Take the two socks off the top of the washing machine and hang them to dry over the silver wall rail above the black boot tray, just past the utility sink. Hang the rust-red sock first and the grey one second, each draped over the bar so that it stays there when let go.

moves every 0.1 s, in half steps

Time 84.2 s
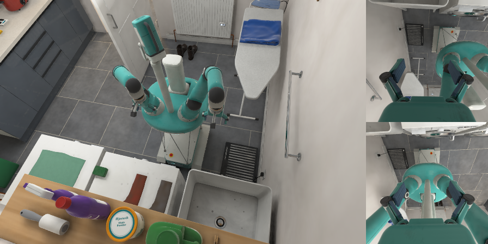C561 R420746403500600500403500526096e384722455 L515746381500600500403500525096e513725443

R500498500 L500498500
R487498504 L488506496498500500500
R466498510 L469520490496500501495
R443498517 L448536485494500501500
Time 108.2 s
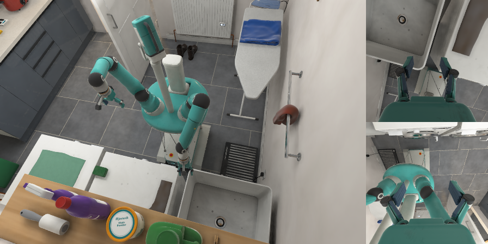C561 R372746416500600500403500526096e363724477 L464833333500591460400501502063e498733404

L408546476498520502500
L408550476498518502500
L410554478498518502500
L414556478498518502500
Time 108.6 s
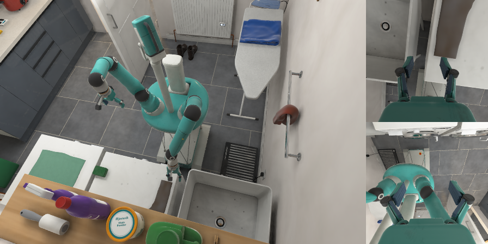C561 R372746416500600500403500526096e363724477 L444845328494591459401501516063e485742392

L422554479496518501500
L432552481496516501500
L448542485498512502500
L465528489498508502500
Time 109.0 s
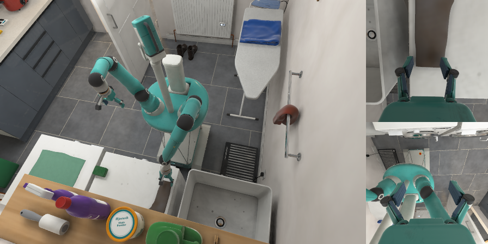C561 R372746416500600500403500526096e363724477 L430856324489590459404500526063e474751383

L484510496
L496500499
hold
hold
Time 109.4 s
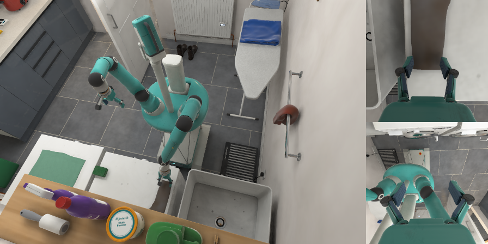C561 R372746416500600500403500526096e363724477 L429857324488590458404500527063e473753382

L501506496
L501516494500500502500
L499518492
L499512492
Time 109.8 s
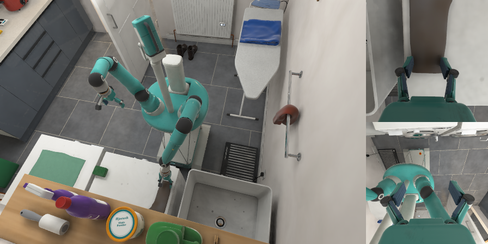C561 R372746416500600500403500526096e363724477 L429861322487590458404499527063e472755381

L501508496
hold
hold
L502500500500500500490
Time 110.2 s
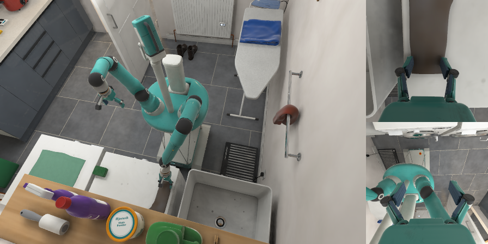C561 R372746416500600500403500526096e363724477 L429862322487590458404499527063e472756380

L500500500500500500490
L500498500500500500490
L500500500500500500490
L500502500500500500490
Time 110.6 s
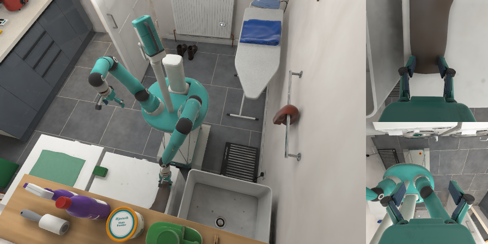C561 R372746416500600500403500526096e363724477 L429861322488590458404500527053e472756380

L500502500500500500490
L500502502500500500490
L500502502500500500490
L500504502502500500490
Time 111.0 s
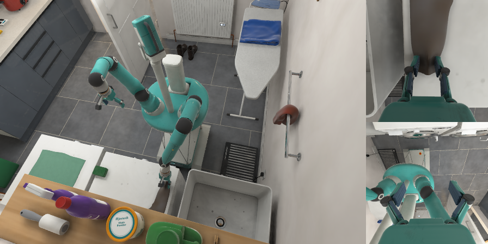C561 R372746416500600500403500526096e363724477 L429861322488590457404500527034e472756380

L502504502502500500490
L502504500500500500490
L500504500500500500490
L500506502502500500490
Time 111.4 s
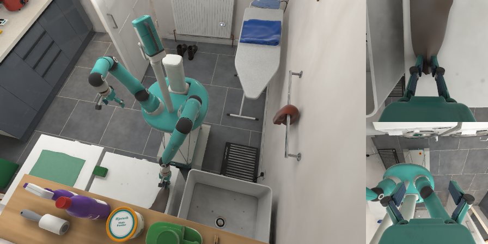C561 R372746416500600500403500526096e363724477 L429861322488590457404500527017e472756380

L500506502502500500490
L502504500500500498492
L500504500500500498493
L500504502500500500494
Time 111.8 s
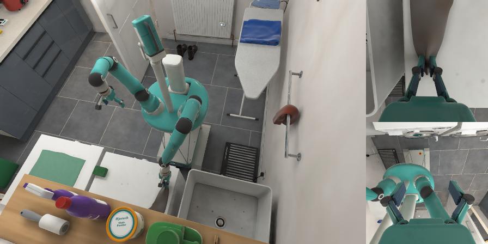C561 R372746416500600500403500526096e363724477 L429861322488590457404500527011e472756380

L500504502500500500494
L500504500502500500495
hold
hold
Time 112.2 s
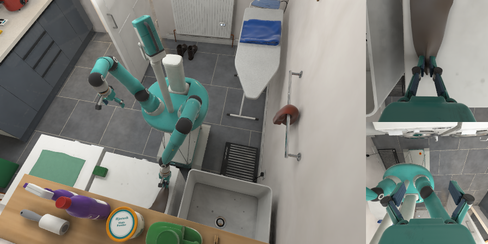C561 R372746416500600500403500526096e363724477 L429861322488590458404500527011e472756380

hold
hold
L500492500500502500500
L500472500498502502500
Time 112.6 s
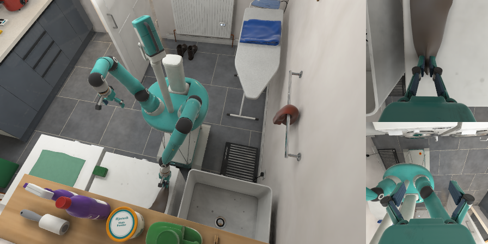C561 R372746416500600500403500526096e363724477 L429860322488590458404500527010e472756380

L500436500496500501500
L502406502494500501500
L506392503492498501500
L510392501494496501500
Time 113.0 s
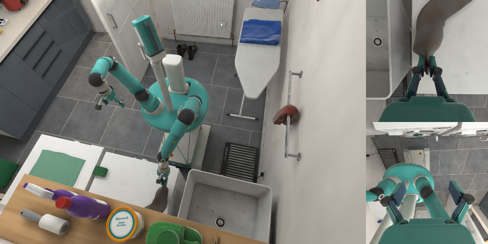C561 R372746416500600500403500526096e363724477 L430840322487587453403500526010e476745388

L510398501494496503500
L510410501
L506446503496498501500
L502480500
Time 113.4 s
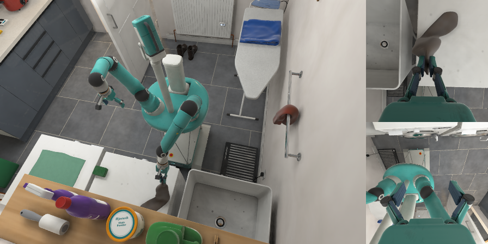C561 R372746416500600500403500526096e363724477 L431825322487585450403499524010e481737397

L500498498500500500500
hold
hold
hold
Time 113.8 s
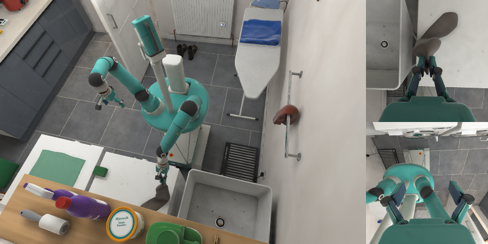C561 R372746416500600500403500526096e363724477 L431825322487586450403499524010e481737397

hold
hold
hold
L502494502
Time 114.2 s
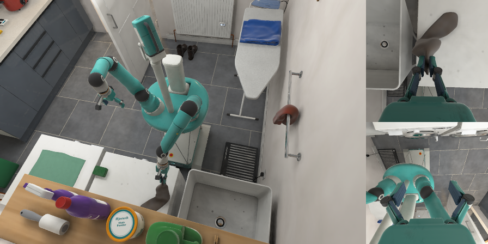C561 R372746416500600500403500526096e363724477 L431825322487586450403499524010e481737396

L507474509498498500500
L512450518
L519426527498496500500
L524410533498494500500
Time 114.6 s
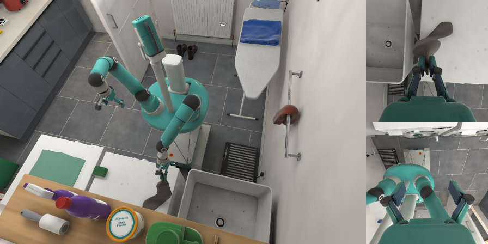C561 R372746416500600500403500526096e363724477 L434815325488585448403500523010e485733403

L527402536498494500500
L529400538496494499500
L533402539496492501500
L539404542494490501500
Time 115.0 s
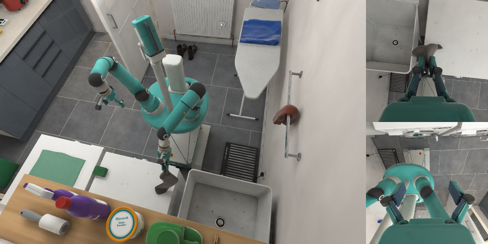C561 R372746416500600500403500526096e363724477 L441791335490583445401500517010e493726417

L544408546494490501500
L552412549492488501500
L560420552490486501500
L564426553488484500500
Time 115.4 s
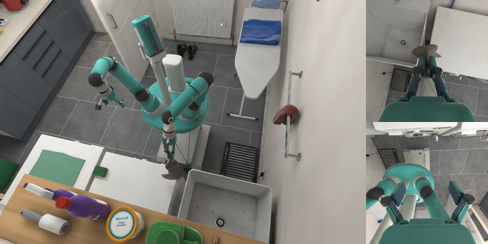C561 R372746416500600500403500526096e363724477 L453773346494578438400500509010e505724432

L569432554486482500500
L576438553486480500500
L583440545486480498500
L588440536486480498500
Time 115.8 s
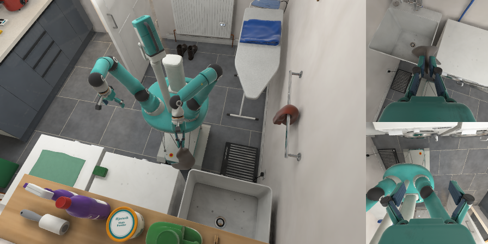C561 R372746416500600500403500526096e363724477 L470760357503571429400500495010e518726446

L593440527486478498500
L594440519486478498500
L595440513488478496500
L598440507488478496500
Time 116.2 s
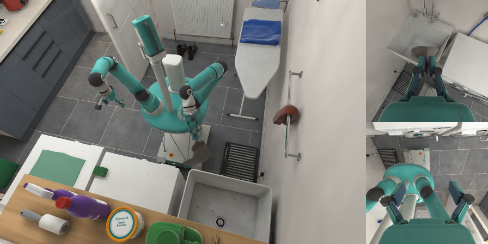C561 R372746416500600500403500526096e363724477 L490747361515564425402500480010e526731456

L599442501488476496500
L599442497488476496500
L598442493489478494500
L598444489489478494500
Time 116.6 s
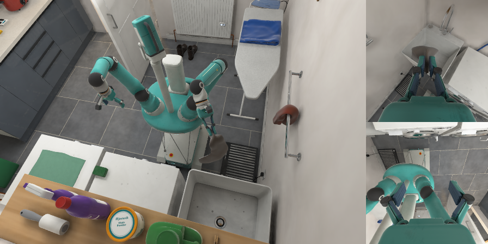C561 R372746416500600500403500526096e363724477 L512735360529557423406500465010e527732462

L598444489491478495500
L598444489491478495500
L598444489489478494500
L600444491489478494500
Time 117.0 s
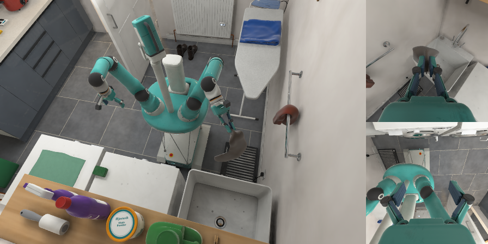C561 R372746416500600500403500526096e363724477 L534724358542551425413500451010e521729464

L602446495489476492500
L601448499489474492500
L602448504489474492500
L602448506489474490500
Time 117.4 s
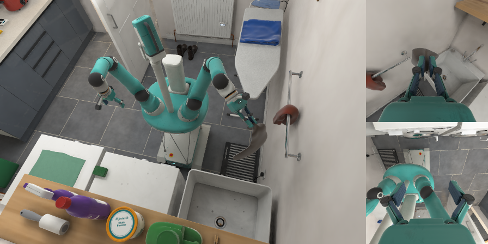C561 R372746416500600500403500526096e363724477 L556713359557543430423499436010e515726461

L603452512489472488500
L603454516489470488500
L604456524489470488500
L603462532490468487500
